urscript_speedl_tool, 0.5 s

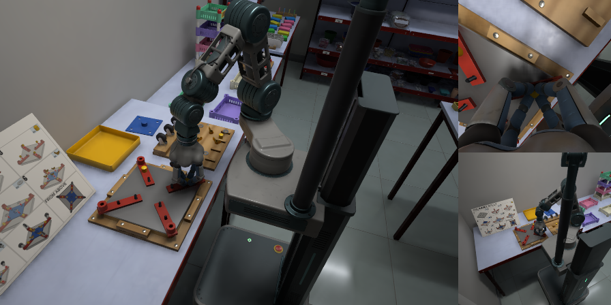R -77 707 707, 0 100 -1, 85 0 -53, 10, tips 0 -14 155, 14 0 156, 0 15 157, -15 0 156. Base. Camera 754, 6 63 77, 100 -9 0

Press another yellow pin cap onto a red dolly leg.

speedl(in_tool([0.000, 0.000, 0.003, 0.00, 0.00, 0.00]), a=5)
rq_move(255)
set_thumb([0.000, 0.002, -0.005])
set_index([-0.001, 0.000, -0.003])
set_middle([0.000, 0.002, 0.003])
set_ring([0.000, 0.000, 0.000])
set_base([0.000, 0.000, 0.000])
